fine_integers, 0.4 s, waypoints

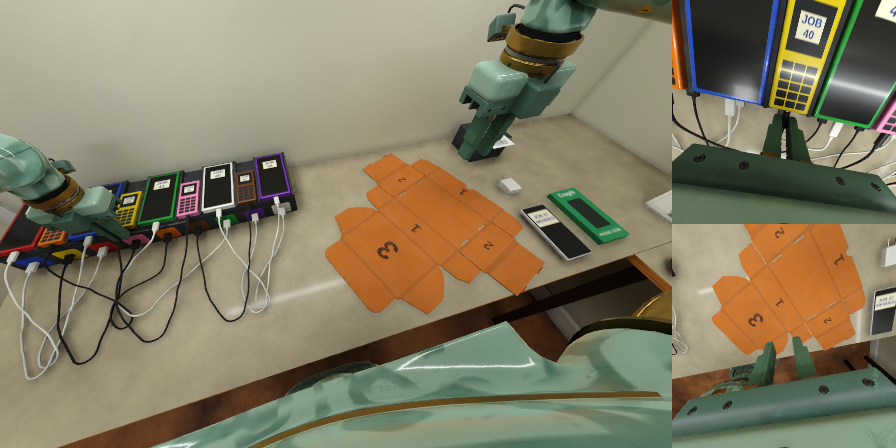R 406 -327 1033, 0 0 -100, 0 -100 0, 25. L 563 377 837, 1 0 -100, 0 -100 0, 8. Base. Camera 172 -20 1267, 54 -16 -83, -28 -96 0
40580,-32662,103290,31413,3,-40,2475,56303,37659,83705,31367,17,169,782,0,0,0

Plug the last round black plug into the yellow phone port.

40754,-32658,103219,31415,3,-71,2475,57364,37629,83756,31363,42,454,0,-6,-2,5
